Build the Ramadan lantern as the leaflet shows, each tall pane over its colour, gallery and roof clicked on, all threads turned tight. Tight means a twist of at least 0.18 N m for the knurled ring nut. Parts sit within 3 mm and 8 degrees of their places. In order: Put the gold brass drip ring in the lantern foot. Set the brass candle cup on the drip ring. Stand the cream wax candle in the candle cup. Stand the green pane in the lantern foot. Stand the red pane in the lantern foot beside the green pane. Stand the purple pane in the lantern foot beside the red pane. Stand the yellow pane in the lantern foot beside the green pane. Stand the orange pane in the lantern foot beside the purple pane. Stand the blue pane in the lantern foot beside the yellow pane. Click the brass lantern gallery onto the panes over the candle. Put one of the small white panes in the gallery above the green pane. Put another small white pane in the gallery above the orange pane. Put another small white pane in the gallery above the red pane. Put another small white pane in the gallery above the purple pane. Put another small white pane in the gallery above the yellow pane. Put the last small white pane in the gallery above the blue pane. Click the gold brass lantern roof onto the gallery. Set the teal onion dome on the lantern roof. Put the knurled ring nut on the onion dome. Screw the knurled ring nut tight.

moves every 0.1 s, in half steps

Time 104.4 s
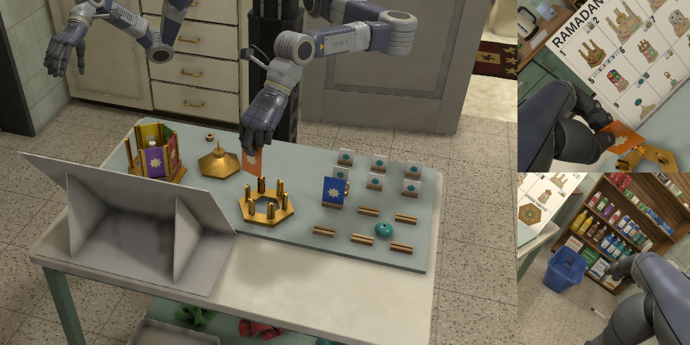C539 R368704614489590459477457413096t515488623i521606624m504606625r487607622l472604602e419723693 L496692509492600500554505584000t515458623i524447626m506447624r489458556l478458551e583652570

L400482536499510503500
L400482536499508503500e432488474
L401482538499508503500t508456469i492528484m498522486r500499500e430484477
L398484537499510503500e427486481
L398484537500510504500e421494483
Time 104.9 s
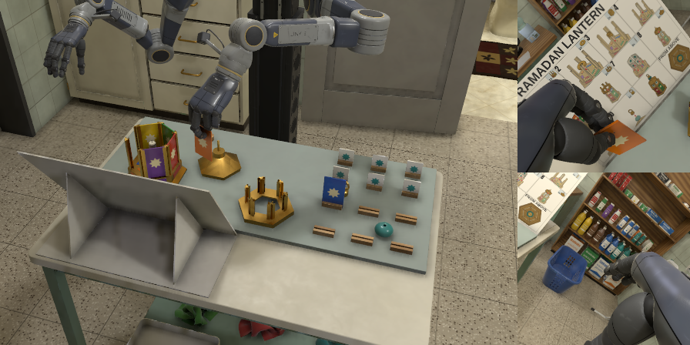C539 R368704614489590459477457413096t515488623i521606624m504606625r487607622l472604602e419723693 L468687519490599501561506579000t515458623i524448626m506447624r490457556l478458551e564648564

L400486536500510504500e420492488
L400488536499508503500
L401488538499508503500
L404488535500508504500
L412494533500508504500e422498506
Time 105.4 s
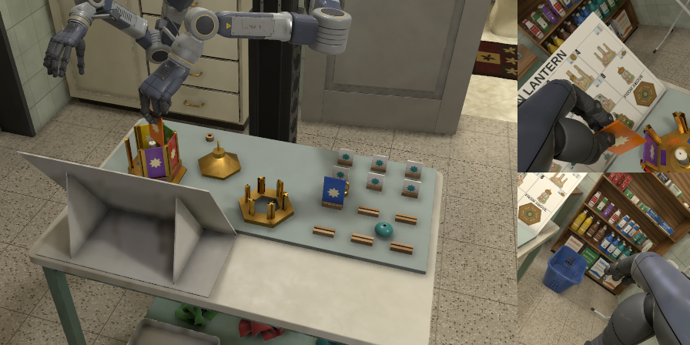C539 R368704614489590459477457413096t515488623i521606624m504606625r487607622l472604602e418723694 L442685528488599502567507574000t515458623i524448626m506447624r490457556l478458551e541647563

L428498528499508503500
L447502521499506503500
L470508512
L487510506
hold
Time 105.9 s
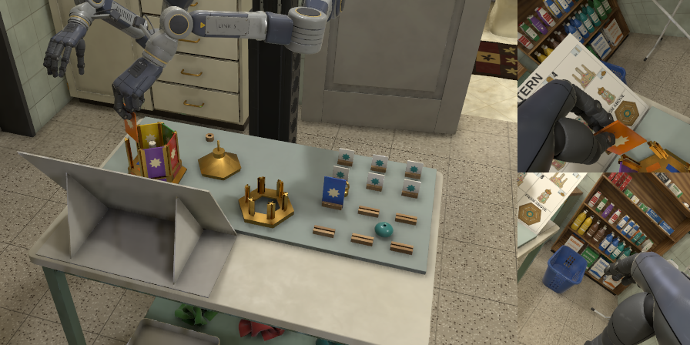C539 R368704614489590459477457413096t515488623i521606624m504606625r487607622l472604602e419723694 L426686534486599503571508570000t515458623i524448626m506447624r490457556l478458551e530648565

hold
hold
hold
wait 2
L506500501
hold
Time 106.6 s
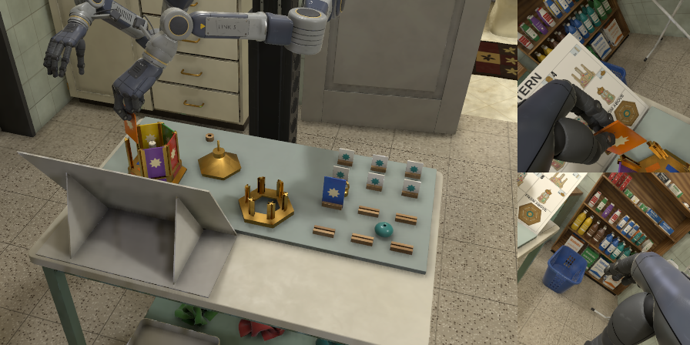C539 R368704614489590459477457413096t515488623i521606624m504606625r487607622l472604602e419723694 L426686534486599503570508570000t515458623i524448626m506447624r490457556l478458551e530648565

hold
hold
L504502502501498502500
L506508501499496503500
L506510501499496503500i492528483
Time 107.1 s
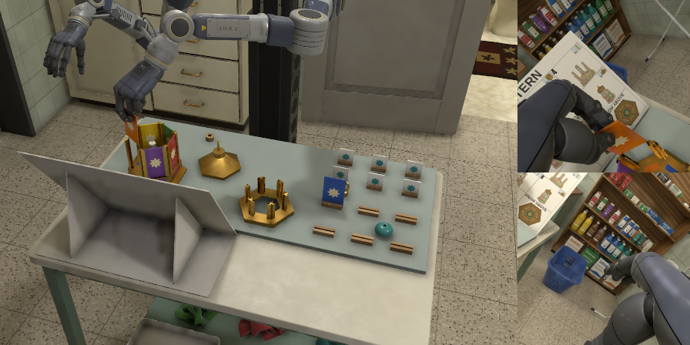C539 R368704614489590459477457413096t515488623i521606624m504606625r487607622l472604602e419723694 L427688534485599503569509572000t515458623i524448626m506447624r490457556l478458551e531649564

L504510502501496502500
L504508502
L504506502
L503506501
L503506501
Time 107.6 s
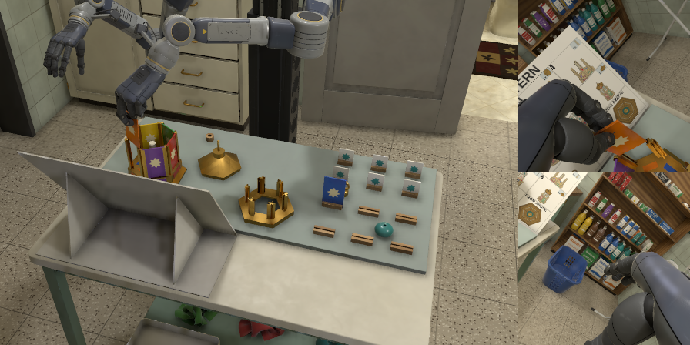C539 R368704614489590459477457413096t515488623i521606624m504606625r487607622l472604602e419723694 L427690534484599503568509573000t515458623i523448626m506447624r490457556l478458551e531650564

L504504500
L506504499
L504504502496500498500
L499506506491500494500
L495508510489500490500
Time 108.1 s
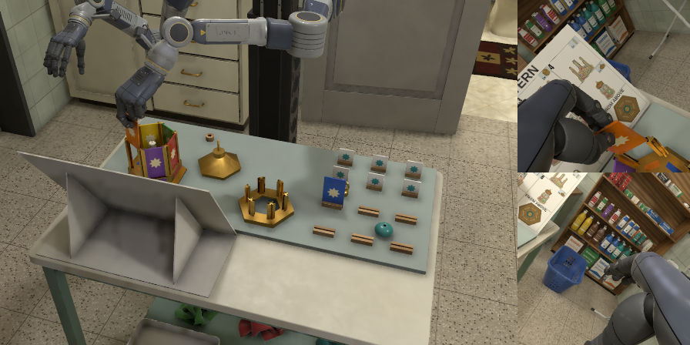C539 R368704614489590459477457413096t515488623i521606624m504606625r487607622l472604602e419723694 L427692534487599499568509572000t515458623i523448626m506447625r490457556l478458551e530650564

L495512510491500489500e478490506
L497506507494500494500e482490504
hold
hold
hold
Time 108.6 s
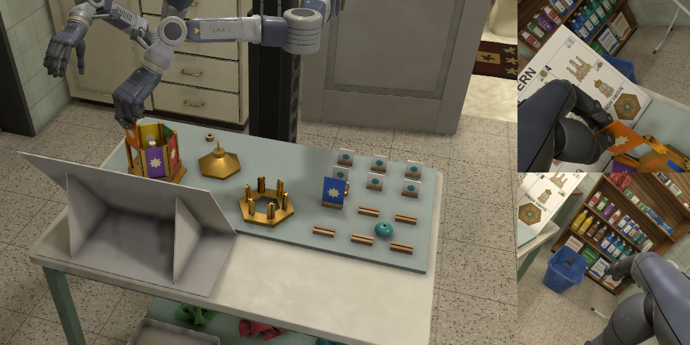C539 R368704614489590459477457413096t515488623i521606624m504606625r487607622l472604602e419723693 L426693535491600496569509572000t515458623i523448626m506447625r490457556l478458551e528649565

L502510503499500498500
L499522506496500498500
L500536504
L502544503t509456469i492529482
L503548501500500500500
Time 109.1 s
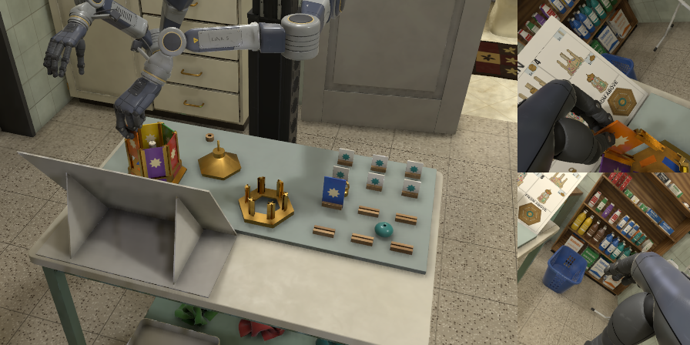C539 R368704614489590459477457413096t515488623i521606624m504606625r487607622l472604602e419723694 L425702535492600494569510572000t515458623i524448626m506447624r490457556l478458551e527652565

L504546502e497520499
L504540502e493514500
L504534502
L504526502
L504514502
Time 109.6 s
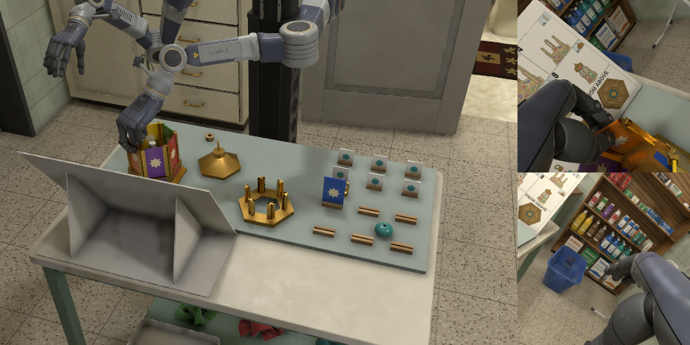C539 R368704614489590459477457413096t515488623i521606624m504606625r487607622l472604602e419723693 L425712535492600494569510572000t515458623i524448626m506447625r490457556l478458551e527657565

L504508502
L503506501t506465480i494523488m499517490
L503504501t502487495i498508497m500506497
Lt500501500i500499500m500499500
L504500502t500502500i500498500m500498500
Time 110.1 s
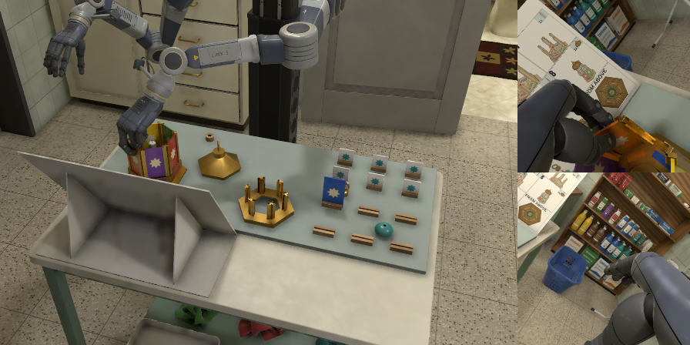C539 R368704614489590459477457413096t515488623i521606624m504606625r487607622l472604602e419723693 L425713535492600494569510572000t515460624i524446626m506445625r490457556l478458551e527658565

Lt500503500i500497500m500497500
Lt500503500i500497500m500496500
L503498501t500509500i500489499m500491500r500501502l500501501
Li500491499m500493500r500502506l501502505
Lr500501504l500501504
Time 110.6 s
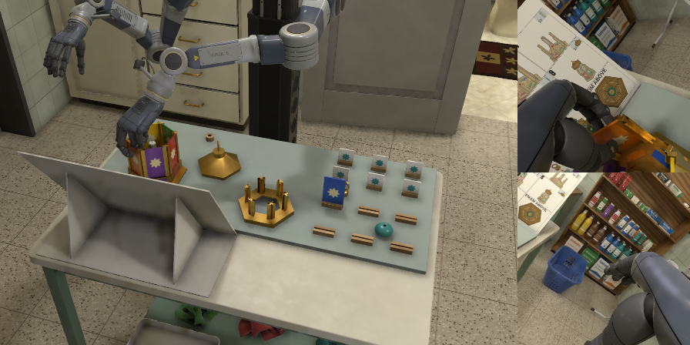C539 R368704614489590459477457413096t515488623i521606624m504606625r487607622l472604602e419723693 L426713535492600494569509572016t515468624i524437625m506437625r490459559l478460553e527658565

Li500499500l500501503
L501494502r500500502l500500502
L501488502
L504474502r500500502l501500502
L504460502r500501504l501501503
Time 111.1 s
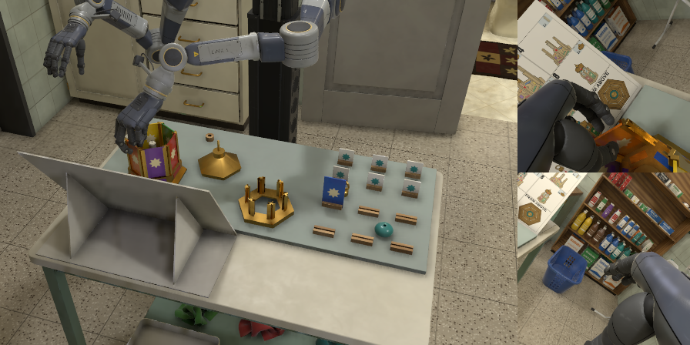C539 R368704614489590459477457413096t515488623i521606624m504606625r487607622l472604602e419723693 L426709535492600494569510572019t515470624i524436625m506436625r490459563l478460558e527657565

L513454499t500498500i500501500m500501500r500501503
L527458498500498500500t501490498i499505499m500505499r500501500l501500500e518474496
L552466494502494499500t500496499i499502499m500502499r500500501l500499500e542470493
L581474490502490499500t501489497i499506499m500506498r500500498l500499498
L601482485502490499500t499506502i501498501m500498501r500500501l500500501
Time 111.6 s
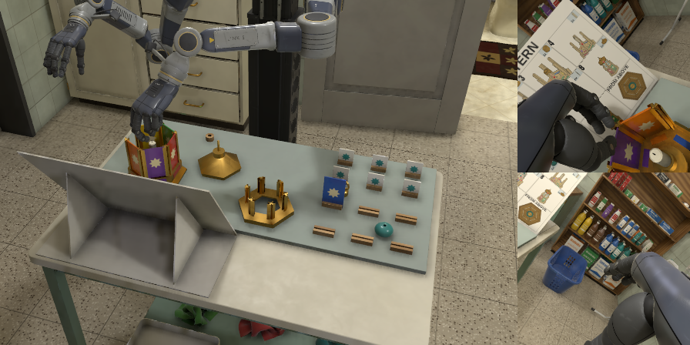C539 R368704614489590459477457413096t515488623i521606624m504606625r487607622l472604602e419723694 L439700533493600494565509575005t516461622i523441624m506441623r490460565l478460558e537650563

L608488485502490499500i501497501
L608494485502488496500t499508502e585486501
L607498486502488496500e587488508
L607500486503488498500m500499500e587496512
L608502485503488498500e589500518
